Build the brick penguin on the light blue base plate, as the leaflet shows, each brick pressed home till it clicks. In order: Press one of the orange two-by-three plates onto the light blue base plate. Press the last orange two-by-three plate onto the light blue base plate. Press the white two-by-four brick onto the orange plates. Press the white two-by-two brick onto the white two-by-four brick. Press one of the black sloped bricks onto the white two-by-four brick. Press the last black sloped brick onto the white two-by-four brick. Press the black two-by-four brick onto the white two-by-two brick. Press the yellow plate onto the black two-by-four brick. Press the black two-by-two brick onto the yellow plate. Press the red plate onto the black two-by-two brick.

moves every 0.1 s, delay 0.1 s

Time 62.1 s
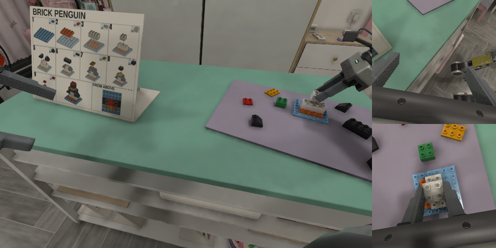C542 R600574364456587523546500589030e619546282 L443547306575562524526507404110e385557239

R501508500
R500507500
R500508499
R500509499499500499500
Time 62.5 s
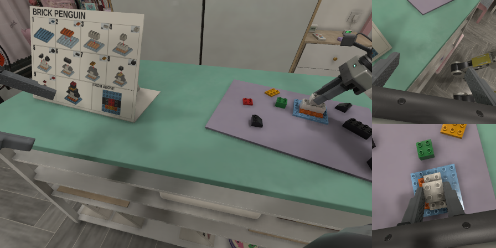C542 R600577364455587523546500589030e619548282 L443547306575562524526507404110e385557239

R500512499
R500514499497500499500
R500513499
R500512499
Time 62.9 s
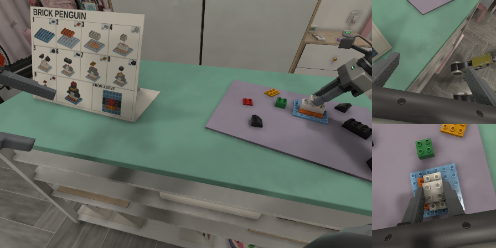C542 R600578365456587523546500589030e619547283 L443547306575561525526507404110e385558239

R500507499499500499500
R500502499500500500500
R500501499
hold
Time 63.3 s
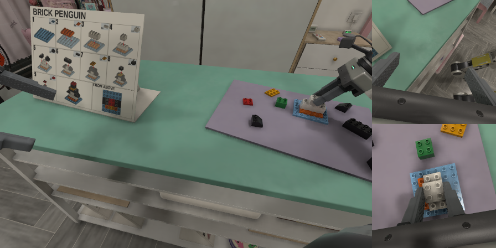C542 R600577364456587523546500589030e619548282 L443547306575562524526507404110e385558239

hold
hold
R500501500500500500514
R500501500500500500513
hold
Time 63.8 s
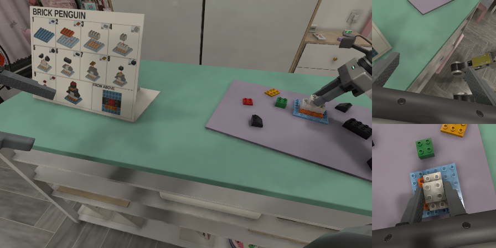C542 R600578364456587523545500589044e619548282 L443547306575562524526507404110e385557239

hold
R500493500
R498482500
R487476496500499500500
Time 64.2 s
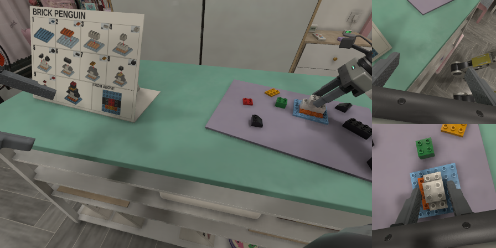C542 R600576364456587523546500589043e619547282 L443547306575562524526507404110e385557239

R468479491500496499500
R454488487499493499500
R449497485499492499500e501498499
R448504484500493500506e501498499
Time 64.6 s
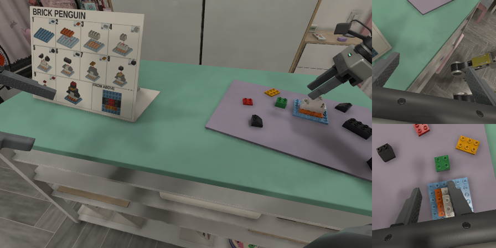C542 R585568360456588519539500592043e619546282 L443547306575562524526507404110e385557239

R448509484500493500500
R449512485499493500500
R452514485499493500500
R460514487500493500500
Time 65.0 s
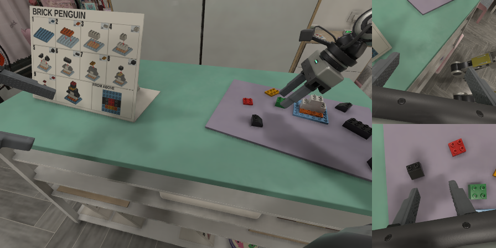C542 R563572353455588514529500596049e619543284 L443546306575562524526507404110e385557239

R471513491500494500500
R483509495499496500500
R493504498500498500500
hold
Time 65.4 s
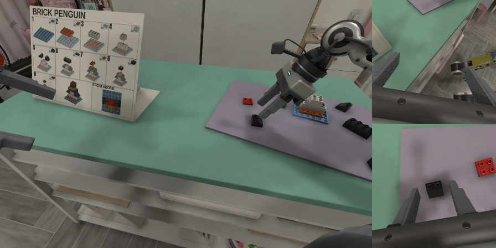C542 R553576349455589510522500597049e618540286 L443546306575562524526507404110e385557239

hold
hold
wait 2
R499500501
hold
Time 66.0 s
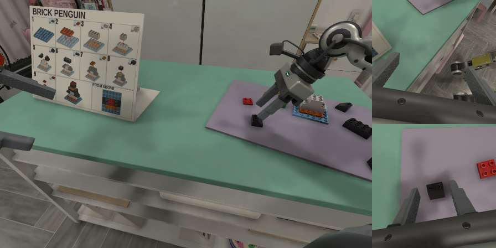C542 R552577349455588511522500598049e618540285 L443546306575562524526507404110e385557239

hold
hold
R500512500
R500522499
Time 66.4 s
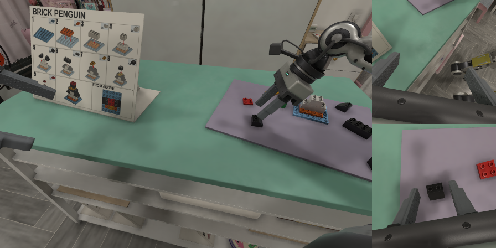C542 R552577350455588511522499598049e618540286 L443547306575562524526507404110e385557239

R500521499
R500514500
R500507500
hold
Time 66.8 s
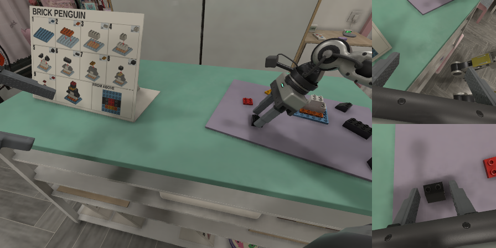C542 R552585349455588510522500598049e619541285 L443547306575562524526507404110e385557239

hold
R500500500500500500486
hold
hold
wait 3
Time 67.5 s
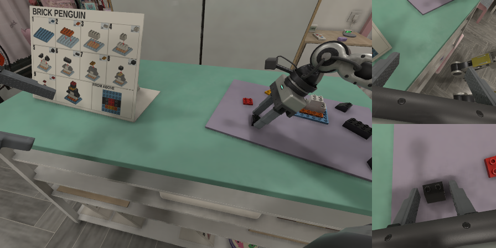C542 R552585349455588511522500598035e619542285 L443546306575562524526507404110e385557239

R500500500500500500465
hold
R501499501
R505493501
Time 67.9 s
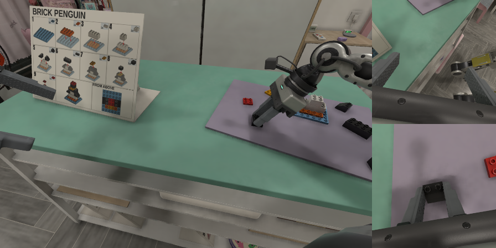C542 R552585349455588511522500598030e619541285 L443547306575562524526507404110e385557239

R513485502500501500500
R526482505500503500500
R537483508500504500500
R543483509500505500500
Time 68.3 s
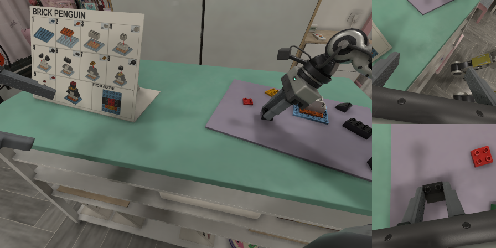C542 R563578352455588513526499597030e619547282 L443546306575562524526507404110e385557239

R544484509499506500500e501504495
R544485508499506499500e501500497
R545487509500506499500e501498499
R545488509500506499500e500499501
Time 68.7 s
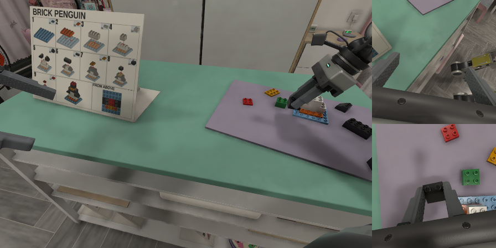C542 R582572356456588516534500594030e619548280 L443547306575562524526507404110e385557239

R545489509500506499500e500496503
R544491509500506500500
R541495508500505500500
R533500507500505499500
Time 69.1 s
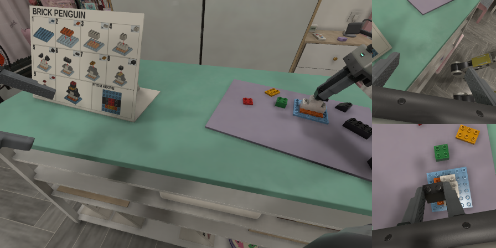C542 R601568359457588520542500591030e619546282 L442546306575562524526507404110e385557239

R522503505500504499500
R511503503
hold
hold
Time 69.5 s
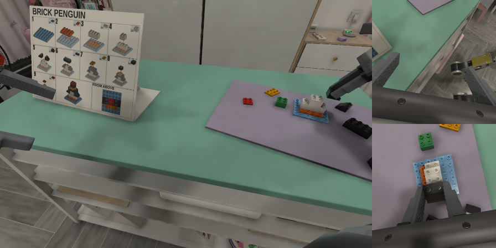C542 R607569361458588521545500589030e619545282 L443546306575562524526507404110e385557239

R500500500
R500501500
R501505500
R501510500
R501512500
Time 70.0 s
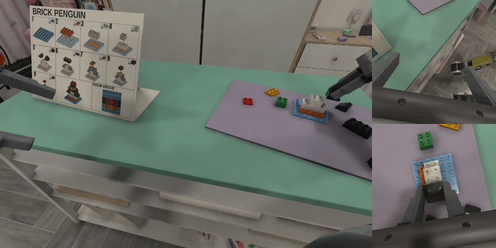C542 R607571361458588521545500589030e619546282 L443546306575562524526507404110e385557239

R500512500
R499510500
R499507500
R500506500
